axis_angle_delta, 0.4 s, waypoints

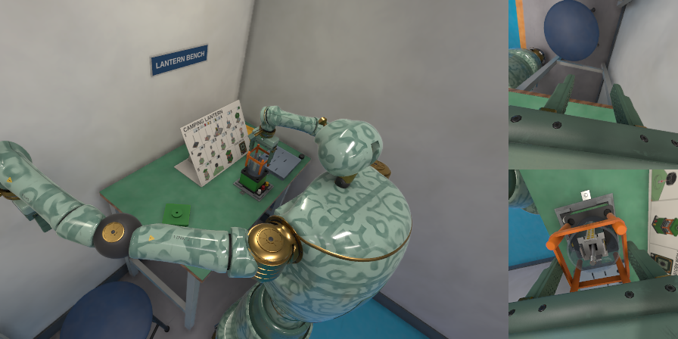R 491 -170 191, 0 0 -100, 97 26 0, 90. L 521 613 255, 0 0 -100, 97 25 0, 54. Base. Camera -72 533 923, 47 -57 -67, -63 -75 20

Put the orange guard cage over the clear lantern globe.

right position: 0.0 0.1 -0.5; rotation: -0.22 -0.95 -0.24 0.1; gripper: 8.8
left position: 0.0 0.0 0.0
base: 0.0 0.0 0.0
